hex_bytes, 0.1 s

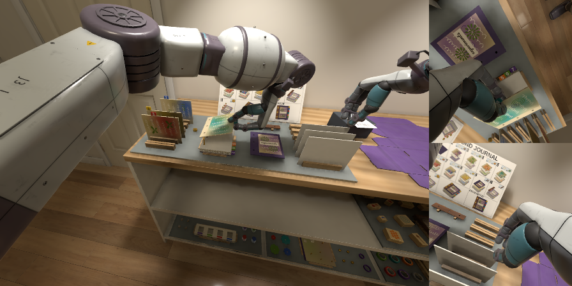R 439 247 456, -17 98 8, 19 -5 98, 13, tips 21 41 153, 30 74 154, 6 74 155. L 70 301 521, -93 34 16, -34 -94 4, 0, tips 21 -48 153, 30 -66 155, 6 -68 154. Base. Camera 413, 0 61 79, 100 0 0

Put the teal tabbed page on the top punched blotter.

800800800800800800E4B8008008008008008008008008007FB7F47F9800800800FFF800800800800800800800800800800800800
